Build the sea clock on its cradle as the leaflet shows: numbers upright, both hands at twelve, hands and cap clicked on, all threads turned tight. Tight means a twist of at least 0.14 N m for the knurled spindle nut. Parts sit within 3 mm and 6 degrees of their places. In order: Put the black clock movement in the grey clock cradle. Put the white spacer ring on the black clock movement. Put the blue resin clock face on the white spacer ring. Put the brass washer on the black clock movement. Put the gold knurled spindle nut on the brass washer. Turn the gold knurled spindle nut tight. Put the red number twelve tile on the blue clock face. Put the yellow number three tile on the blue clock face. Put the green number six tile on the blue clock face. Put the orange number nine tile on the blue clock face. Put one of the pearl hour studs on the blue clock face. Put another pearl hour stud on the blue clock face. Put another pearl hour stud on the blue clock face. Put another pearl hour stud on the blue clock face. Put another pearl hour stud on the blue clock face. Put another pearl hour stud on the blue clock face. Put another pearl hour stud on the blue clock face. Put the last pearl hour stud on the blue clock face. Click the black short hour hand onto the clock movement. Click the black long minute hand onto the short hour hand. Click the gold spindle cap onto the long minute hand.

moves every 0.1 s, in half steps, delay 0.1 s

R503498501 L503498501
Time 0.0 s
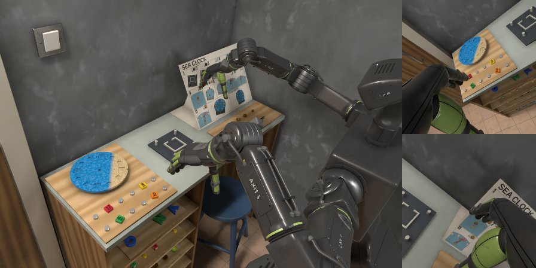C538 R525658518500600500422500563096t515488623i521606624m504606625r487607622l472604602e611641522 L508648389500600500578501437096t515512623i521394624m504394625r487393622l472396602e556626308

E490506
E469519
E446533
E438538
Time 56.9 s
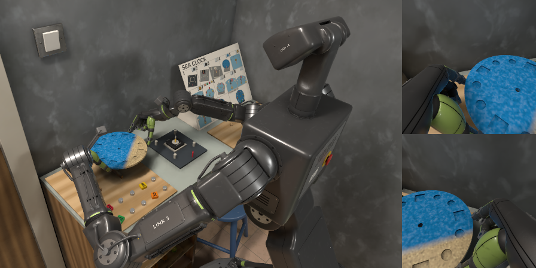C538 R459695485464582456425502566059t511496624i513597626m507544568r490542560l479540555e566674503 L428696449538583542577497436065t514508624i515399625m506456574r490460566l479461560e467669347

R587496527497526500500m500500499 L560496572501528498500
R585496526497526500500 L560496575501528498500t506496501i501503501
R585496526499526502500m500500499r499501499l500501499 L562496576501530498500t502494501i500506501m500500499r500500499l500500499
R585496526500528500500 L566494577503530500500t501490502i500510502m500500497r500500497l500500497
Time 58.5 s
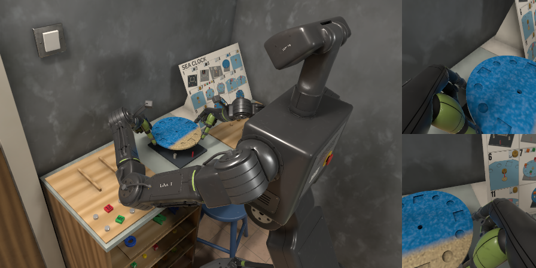C538 R514698508445582483474503597059t508496624i514597626m507544565r490542559l478541553e620679504 L468699495555582513527497404052t509500626i513409627m506456564r490458558l478459552e471670394

R497496495 Lt505495501i502503501r499499499
R495498493499502502500 L508498506500504500500t505497501i502502501l500500499
R494502492496506502500 L505502509498508499500t506499501i502501501
R494504492494508501500 L503504513498510499500
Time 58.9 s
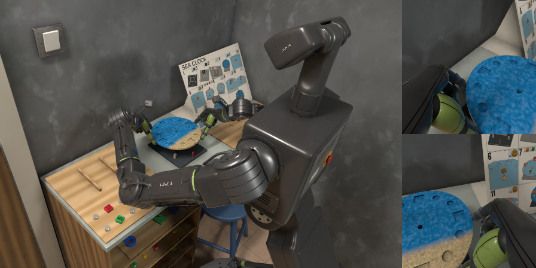C538 R514699508445582484476503597059t509496624i514597626m507544565r490542559l478541553e620679504 L468699496555582512526496403054t509500625i513407627m506455563r490457556l478458551e471670394

R494502492496508499500 L503502513500510497500t506493502i503507501l501500501
L505500507500506497500t505484502i502514501m500500501
R494496495499502502500 Lt505479502i503519501
Lt505477501i503519500m500500499
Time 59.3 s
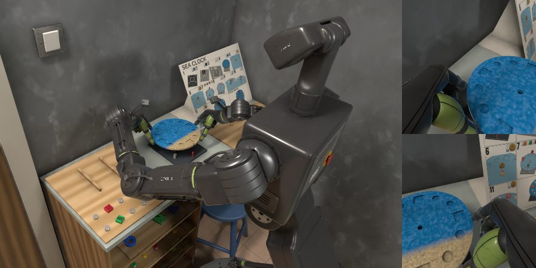C538 R514700507445582484480506598059t507496624i514597626m507544565r490542559l478541553e618681503 L467701497557582508521494402049t509499626i513414628m506455564r490457556l478458551e471667399

L512494502i503514500m500500499l500500499
L510496503501502498500t506493500i502502500r500500499
R494494498499504502500 L506496508500506500500t504508500i500487499
R491494498500508500500 L505496512500510500500t504512500i500483499
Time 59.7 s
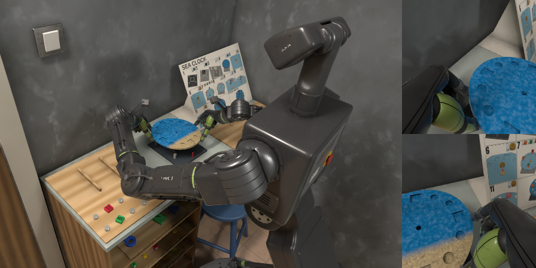C538 R514700507445582484481506598060t506495623i514596626m507544565r490542559l478541553e618681502 L467700498557582508521495402026t511483627i515428629m506455563r490457556l478458551e471667400

R491494498502508501500 L507496511t504514499i500482498
Lt504511499i501486498m500500501r500500501l501500501
Lt504504500i501494499m500500502
Lt503499500m500500501
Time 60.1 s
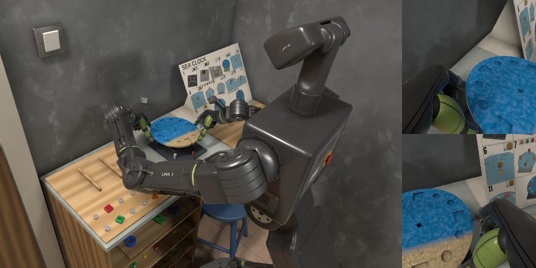C538 R513700507445582486485506599060t510495624i513596626m507544565r490542559l478541553e616683502 L466700499557582506517495402049t512497626i514412628m506455563r490457556l478458551e472665403

L508498496501502498500t503498501
R497494497503496500500 L509504495504500495500t503498501i501499500m500500499r500500499
R497494497507492495500 L512510489505496491500
R497492497508492494500 L513512487505494491500t503496501i501500500
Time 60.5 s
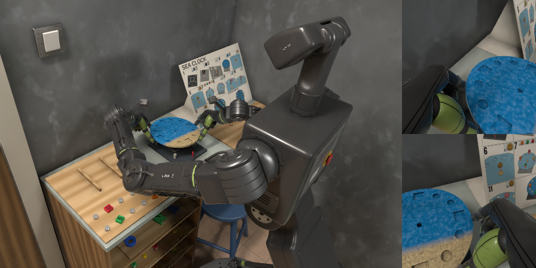C538 R513700507446583486483505598059t510495624i513596626m507544565r490542559l478541553e616683502 L467701499559581507518496402048t512497626i514413628m506455564r490457557l479458551e472665402

R497492497506492492500 L513510487506494492500t503490500i502506500
R495494496504494495500 L510504490505496494500t503488500i502508500
Rr500500499 L509500495i502508500l500500499
Lt504496501i502501500
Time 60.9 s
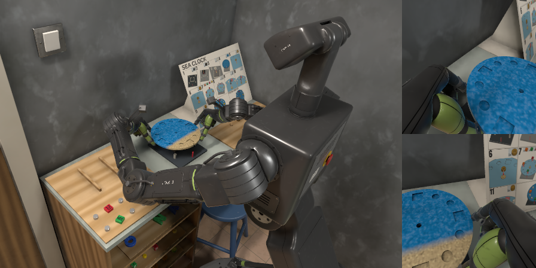C538 R514700507451586487479503598059t509496624i513596626m507544565r490542559l478541553e614681504 L467703497562578513523498403038t512490626i514419629m506455563r490457556l479458551e473670398

Lt503504500i501494499m500500499
Lt504509500i501488499
R496494499502502501500 L509498505501504498500m500500501l500500501
R493496499 L506500508503506500500t504507500i501491499r500500501
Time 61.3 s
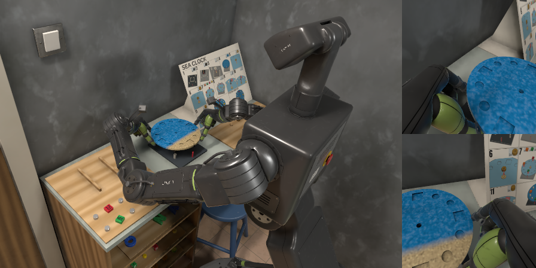C538 R514700507451586487479503598059t509496624i513596626m507544565r490542558l478541553e614681504 L467703497562577513523498403041t511492626i514417629m506455562r490457556l478458551e473670398

R494502498502502501500 L506504508t503500500i501499500
R495508496502502501500 L506510505501504498500t503494501i502506501
R495512496 L507514501t502490501i502510501
R495514496502500501500 L507514501m500500499r500500499
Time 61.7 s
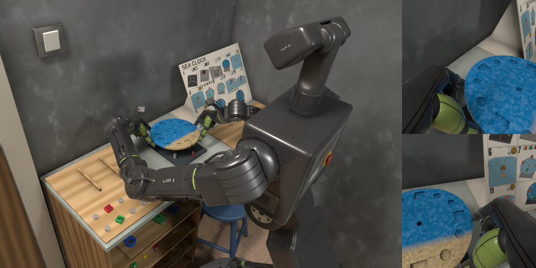C538 R513701508451586489481502598058t511496624i513596626m507544565r490542558l478541553e614682503 L467705498563577512520499402048t513496626i514410628m506455564r490457557l478458551e474669400

R495514496 L508514499t502497500i502504500
R495510496t503502501i502499500m500501499l501500499 L507510501t501504500i501497500l501500499
Rt502499500i502501500m500501500 Lt500517497i501484497m500501508r500502507l501502506
Rt501497500i502503500m500500501r500500501l501500500 L507500498i502482497
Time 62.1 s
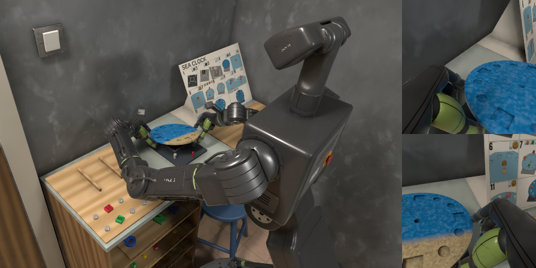C538 R513704508451586490482502598052t514502626i513592627m507544565r490542558l478541552e614683501 L467709498563577512520499402044t515493627i514413628m506455563r490458556l478459551e475670401

Rt500492499i502508498m500498508r501497505l501497505 Lt500511498i503484496
Rt500493499i502509498m500498508r500498508l501498507 Li503492498m500500505
Ri503507498m500500507 Lr500500502l500500502
Rl500500503 Li503499500r500500502
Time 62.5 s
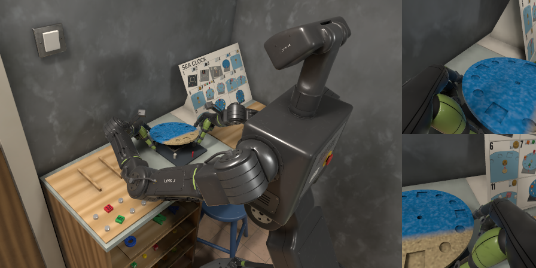C538 R513704507451586490482502598063t515494625i513601625m507543572r490540564l479539558e614683501 L468709498563577512520499402066t515507624i514395624m506456573r490459563l479461557e475670401

Rl500500501 Li503501500r500500502
Ri504501500 Li503502501
Ri504501499 Li502502501
Ri504501499 Li502501500
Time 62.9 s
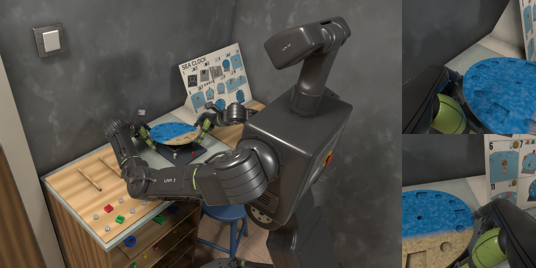C538 R513704508451586490482502598063t515494625i514600625m507544574r490540566l479539560e614683501 L467709498563577512521499402065t515507624i515398625m506456574r490459566l478461559e475670401

Ri504501499 Li502501500
R498496496i504503498 L504496498i502502500
R498496496503498503500i504505498 L504494498502502501500i502502500
R498494496503498505500i503506497 L506490499500500503500i502502501
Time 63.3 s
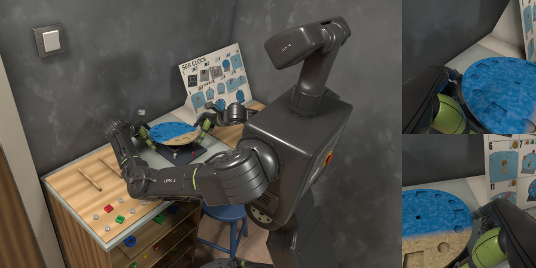C538 R513704508450586490482501598063t515494625i515599626m507544574r490540566l479539560e614683501 L467708498563577512520499402064t515507624i515399624m506456574r490459566l478461559e475670401

R497494495503498505500i503507497 L506490499499500504500i502502501
R497492497505500507500i502508496 L506490499499502504500
R497492497505500507500i502508496 L507488501501502506500
R498494496505500507500i502507496 L507486501501500506500i502502501
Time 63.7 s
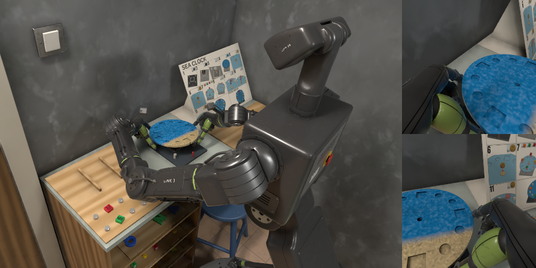C538 R513703508447585493483498599065t515494625i516604624m507544574r490540566l479539560e615684501 L467707499560579512521499402064t515507624i515400625m506456574r490459566l478461559e474670400

R498494496506500508500i502506497 L506486499499500504500
R498492496506500508500i502505497 L506488499499502504500i502502501
R498492496505500507500i502504497 L504488501502502504500
Ri502504497e500498503 L504490501500500503500
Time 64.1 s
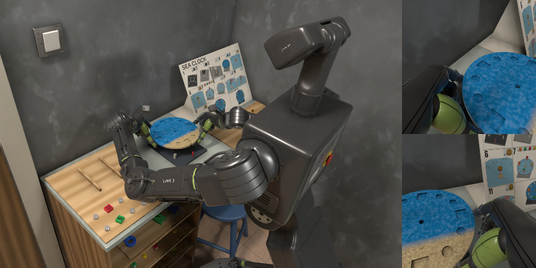C538 R513702508443582497484493598068t514493624i516607623m507544574r490540566l479539560e617684499 L468705499557581512522499402063t514507624i515400625m506456574r490459566l478461559e474670400

R497494497503500503500i501503497 L503492500500500503500t501499500
Rt503502500
Ri500500498
Ri500498500 Li501501501
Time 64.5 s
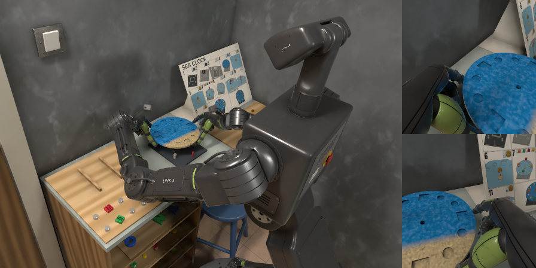C538 R512702507442582498484492598070t513492624i516610620m507544574r490540566l479539560e617684499 L468704499556582512522499402063t514506624i516400625m506456574r490459566l478461559e474670400

Rt504503501i499494504
Rt505503501i499491505 Li500502501
L503496497
Rt505503501
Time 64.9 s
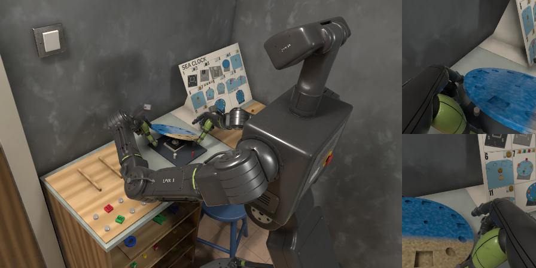C538 R512702507442581498484491598066t513493624i515603624m507544574r490540566l479539560e617684499 L468704499556582512522499402063t515506624i515399625m506456574r490459566l478461559e474670400

R500498497500500500500t505503501i500498500 L500498497500500500500i501503501
Ri500499500
Rt505504501
hold
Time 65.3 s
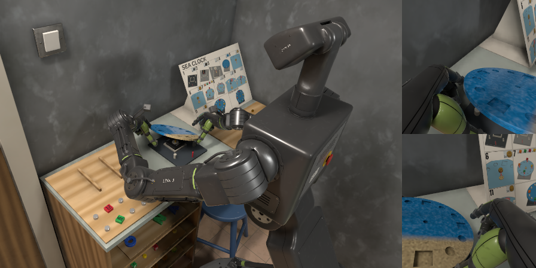C538 R512702507442582497483491598063t515494624i515600625m507544574r490540566l479539560e617684499 L468704499556582512522499403062t515506624i515401626m506456574r490459566l478461559e474669400

Rt505503501
Ri503500500 Li502502500
Ri506495501 Li502501500
Ri506485503
Ri503485502 Li502499499
Ri501486501 Li502498498
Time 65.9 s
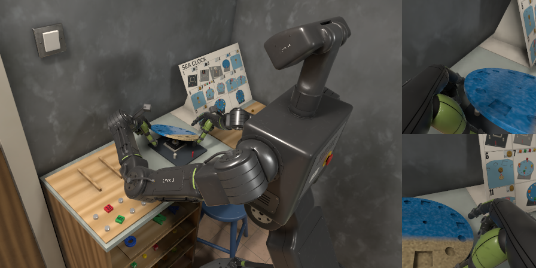C538 R512702507442582497483491598061t515493624i521594627m507544574r490540566l479539560e617684499 L467704499556582512523499403061t515506624i515403626m506456574r490459566l478461559e473669400

Li502496498
Ri500494499 Li502496497
Ri499495499 L503496497
R501496498i499495499 Li501499500
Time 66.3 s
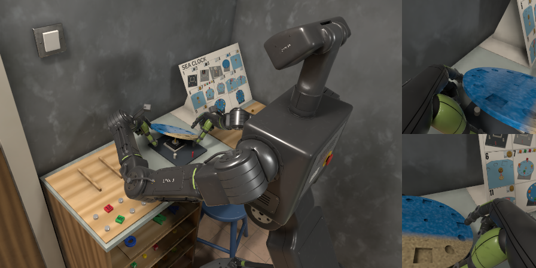C538 R512702507442581497483491598052t517495625i522580627m507544574r490540566l479539560e617684499 L468704499556582512522499403063t515506624i516399624m506456574r490459566l478461559e474669400

Ri500495499 Li500500501
Ri500496499 Li499501502
Li499503502
Li499503501
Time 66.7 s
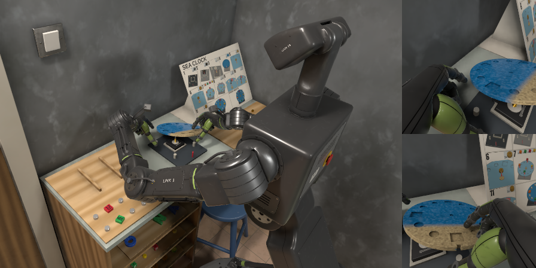C538 R512702507442581498484491598047t519496625i521574626m507544574r490540566l479539560e617684499 L468704499556582512522499402064t515506624i516397624m506456574r490459566l478461559e474669400

hold
hold
hold
R499498494
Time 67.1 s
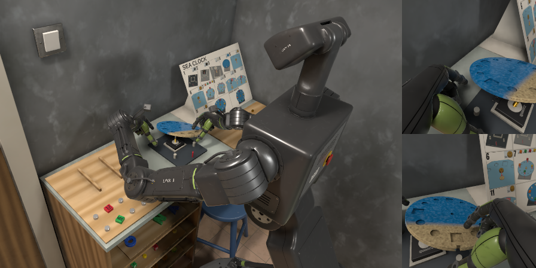C538 R512702507442581498484491598047t519496625i521572626m507544574r490540566l479539560e617684499 L468704499556582512522499402062t515506624i515400625m506456574r490459566l478461559e474669400

hold
hold
R505488497493504499500t497500500i498506499 L504502508496494505500
R511478499486510499500t496508498i494514493 L506504518491488508500
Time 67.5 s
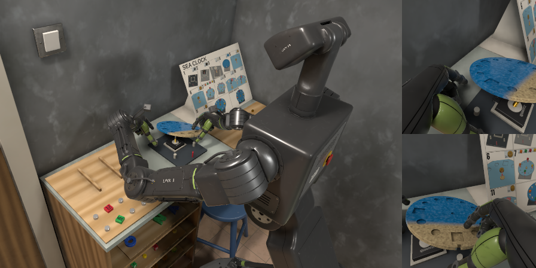C538 R512702507442582497484492598047t519496625i521572626m507544574r490540566l479539560e617684499 L468704500556582512523499403062t515506624i515400625m506456574r490459566l478461559e474669400

R513474500482512500500t496510495i494513494 L509504520490486510500
R514478501482512500500t498509494i496508497 L508506519491486508500
R518490512482512500500t500506501i500496499m500500499r500500499l500500499 L506508521491486508500
R519504524480512499500t500496502i500501499m499500500r500500501l500501500 L506508521488486508500
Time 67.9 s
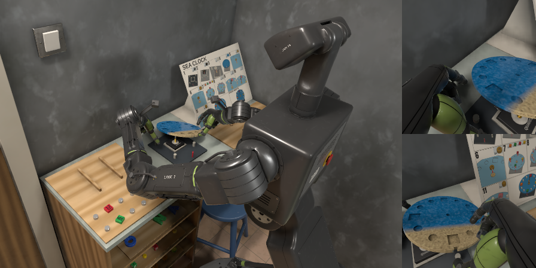C538 R515697507441581491493506600043t515507620i515586620m507544574r490540566l479539560e616684499 L469706504549586511533494406062t515506624i515400625m506456574r490459566l478461559e474668403

R520510529480514499500t500500497 L506506521488486508500
R520510529480514499500t498500496m500500501r500500501l500500501 L505506519490488510500
R521510528480512499500t498502496i500501500e516488508 L503506518492500504500
R521510528480512499500t500500498e516486508 L499508517494512495500
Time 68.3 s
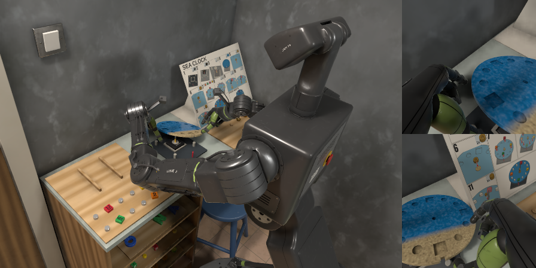C538 R519700514440579485503521598043t515507619i515586619m506544574r490540567l478539560e619683500 L470708509543590508541488410062t515506624i515400625m506456574r490459566l478461559e476666408

R521510528480514499500t501500499e515490504 L499508517496518492500
R518512525482514500500 L499506514497518495500e517450555
R510516510490508500500 L499502507498510496500e509462536
R502516494501502498500
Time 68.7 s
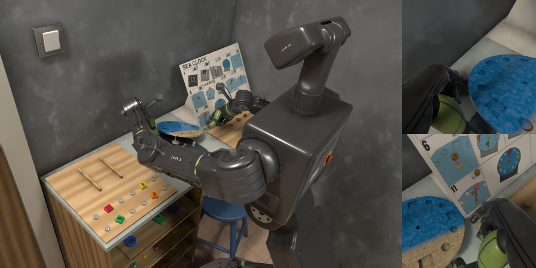C538 R524703520439576480512535593043t515507618i515586619m506544575r490540567l478539560e623681501 L470710513548588499529483406062t515506624i515400625m506456574r490459566l478461559e480658419

R499518486
R496518486506500499500
R496520489507502498500
R497520487506502499500
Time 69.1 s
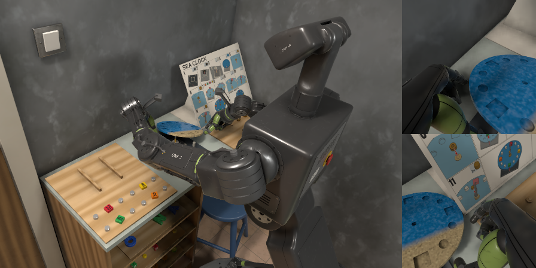C538 R523707518439578482513532594043t515507618i515586619m506544575r490540567l478539560e623683499 L469710513548588499529483406062t515506624i515400625m506456574r490459566l478461559e480656420

R497520487506500499500
R497518487506500499500
R499510492
hold
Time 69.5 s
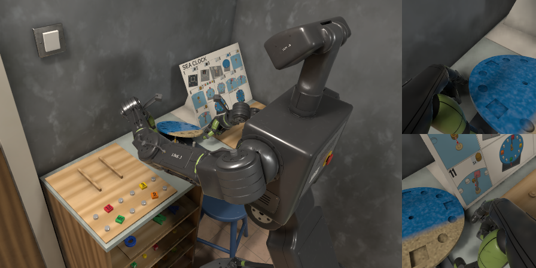C538 R522712516440578485513528595043t515507618i515586619m506544575r490540567l478539560e623685496 L470710513548588499529483406062t515506624i515400625m506456574r490459566l478461559e480656420

R500498497
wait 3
L501498496
L501498493
hold
hold
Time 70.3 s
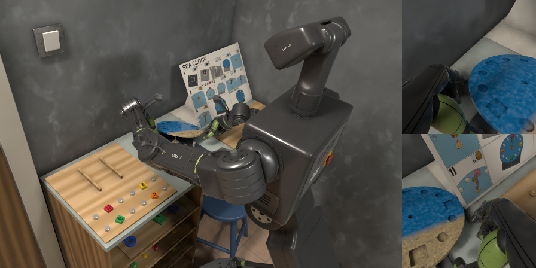C538 R522712516440578485513528595043t515507618i515586619m506544575r490540567l478539560e623685496 L470710513548588499529483406062t515506624i515400625m506456574r490459566l478461559e480656420

hold
R494500498500500497500 L504496498
R488502498499500494500 L507496498499502502500
R487502497501500493500 L508498499
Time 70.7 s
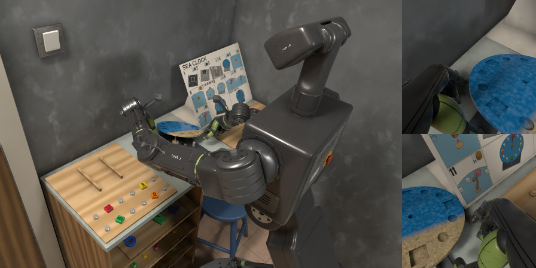C538 R522712516440579485514528595043t515507618i515586619m506544575r490540567l478539560e622685496 L470710512548588499529483406062t515506624i515400625m506456574r490459566l478461559e480657419

R488502498501500493500 L511496499500500500500e494496498
R490502497499500494500 L511498496500498500500e491498492
R491498495497502497500 L508498496e494498495
R491496495 L510498498502498501500e495500496
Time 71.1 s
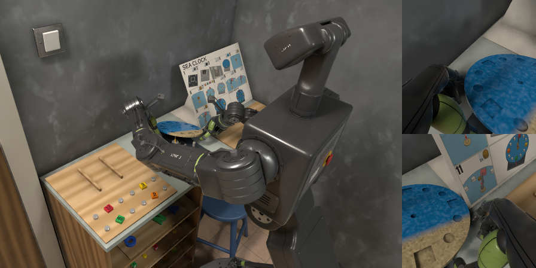C538 R519713516444582485515528595043t515507618i515586619m506544575r490540567l478539560e617687496 L471711513548588498529482406062t515506624i515400625m506456574r490459566l478461559e479656419

R493496496497504500500 L510498498e497500495
R491498495497504500500 Le498498499
R491498495498504499500 L505498497
R495496496498502499500
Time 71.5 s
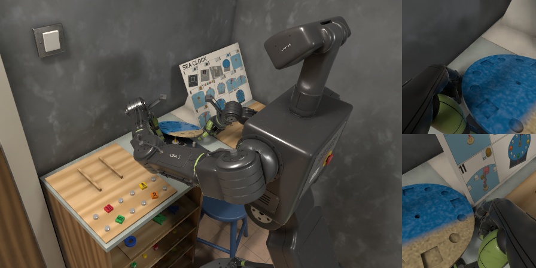C538 R517713515444581484518530594043t515507618i515586619m506544575r490540567l478539560e614688496 L473711513547588499531483406063t515506624i514399625m506456574r490459566l478461559e478656417

Li501501501
hold
Li502502501
Li502503501
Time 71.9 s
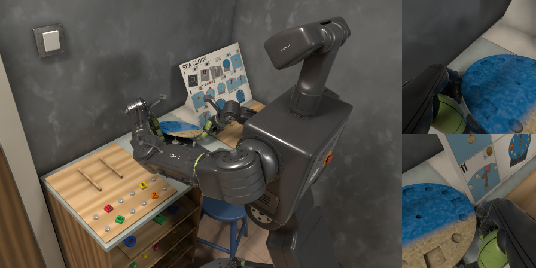C538 R517713515444582484519531593043t515507618i514587619m506544575r490540567l478539560e612688496 L473711513547588499531483406063t515506624i514398625m506456574r490459566l478461559e478656417

Li502504501
R498496496503500500500 L504496495501500498500
R498494496i502498501 L504494493
R498490493506498499500 L502492491504500498500
R498488490508498499500 L502492488505500497500
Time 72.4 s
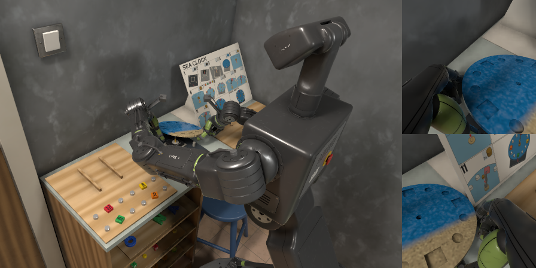C538 R517713515445582486519530593043t515507618i515587619m506544575r490540567l478539560e612688496 L473710512548588500531483406062t515506624i515401625m506456574r490459566l478461559e477657416

R496486489511498499500 L502490488508500496500
R496486489513498497500 L502488488508498496500
R498484490513498497500i501497500 L502488488508498496500i502502501
R496484489514496499500 L501488486509500495500
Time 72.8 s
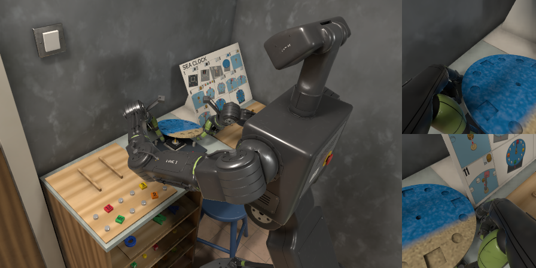C538 R517711514446584492519522596043t515507618i515587620m506544575r490540567l478539560e611688495 L473709511550587505533487406062t515506624i515401625m506456574r490459566l478461559e475659412

R498486490514496499500 L503488487509500495500i502502501
R498488490515498497500 L502490488509498495500
R496488489515498497500e489498507 L503490490509498495500
R496488489513498497500 L502490488509500495500
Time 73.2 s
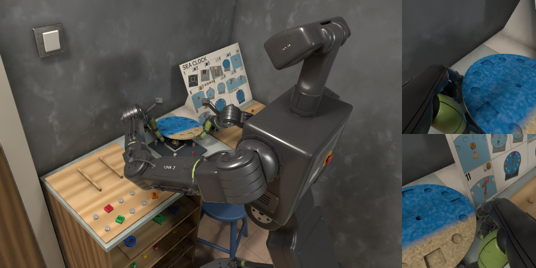C538 R516708513448585500518511598043t515507618i515586620m506544575r490540567l478539560e610689495 L472707509553584512534492406062t515506624i515400626m506456574r490459566l478461559e473662407

R498486490513498497500 L502490488509500495500
R498486490513498497500 L502488491508500496500
R499486492511498499500 L502486491508500496500i502501501
R498486493508496499500 L504488493508500496500
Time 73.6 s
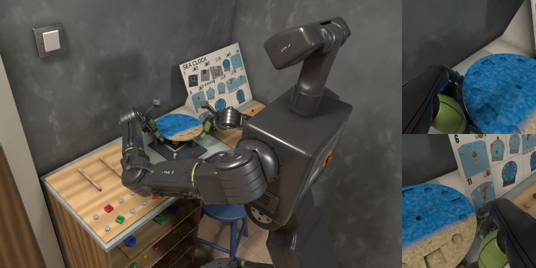C538 R516706512449586507518502598043t515507618i515586620m506544575r490540567l478539560e608689496 L472705508555582517535496406062t515506624i515401626m506456574r490459566l478461559e472665402

R498488493508498499500i502499499 L504492493507500498500
R497490495507498498500 L504492495
R497494495504498498500 L503492497503500500500
R498496496 Li502500500
